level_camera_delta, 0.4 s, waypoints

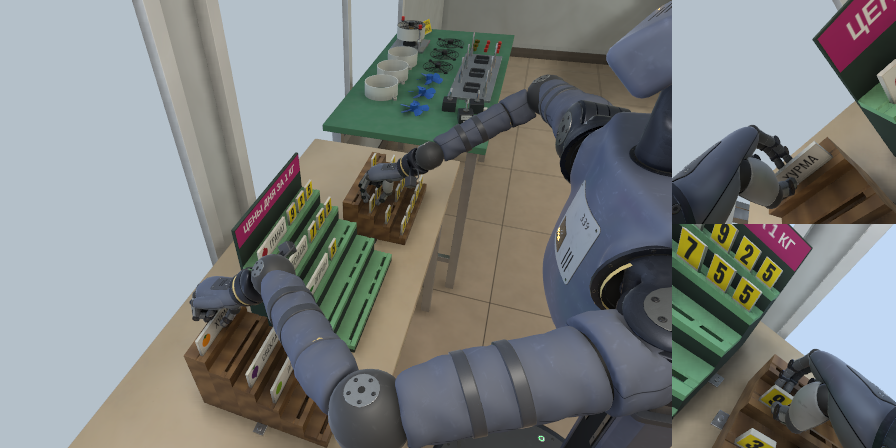R 72 808 1064, -23 97 9, -91 -24 34, 18, tips 15 30 124, 23 63 125, 6 64 125, -10 41 66, -21 39 60. L -266 717 575, -26 96 -2, 90 24 -37, 18, tips 15 -30 124, 23 -63 125, 6 -63 125, -10 -40 66, -21 -40 59. Base. Camera 1729, -3 64 76, 100 4 0

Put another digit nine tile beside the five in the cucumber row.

R500499500498500496492t500504500i500497500m500496500r500500499l500500500 L500500500t500500500i500500500m500500500r500500500l500500499 B500500500
